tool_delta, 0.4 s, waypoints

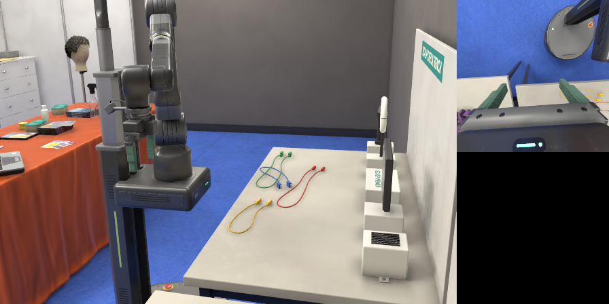R -249 398 1282, 0 100 0, 25 0 97, 110. Base. Camera 1472, -1 28 96, 100 3 0

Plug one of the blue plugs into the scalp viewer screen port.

R500500607500500500500 B500500500
